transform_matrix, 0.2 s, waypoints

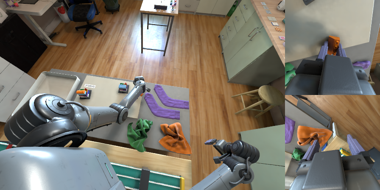R 530 -210 234, 0 0 -100, 0 -100 0, 94. L 460 447 27, 0 0 -100, 97 25 0, 32. Base. Head 53 64. Camera 197 50 950, 26 35 -90, 80 -60 0
right matrix: 1.000 0.000 0.000 0.530 0.000 -1.000 0.000 -0.210 0.000 0.000 -1.000 0.234; gripper: 0.094
left matrix: -0.250 0.968 0.000 0.460 0.968 0.250 -0.001 0.447 -0.001 0.000 -1.000 0.027; gripper: 0.032
base: 0.000 0.000 0.000
head: 0.933 1.114

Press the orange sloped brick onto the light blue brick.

left matrix: -0.250 0.968 -0.001 0.460 0.968 0.250 -0.001 0.447 -0.001 -0.001 -1.000 0.027; gripper: 0.017
